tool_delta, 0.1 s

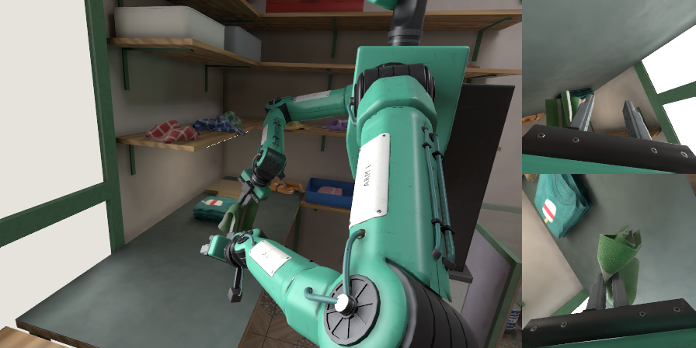R -46 384 941, -43 83 35, 64 55 -54, 10. L -103 421 675, -53 48 70, -82 -50 -28, 46. Base. Camera 1387, 1 28 96, 100 -5 0

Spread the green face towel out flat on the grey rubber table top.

R502492500504493489497 L500500500 B500500500
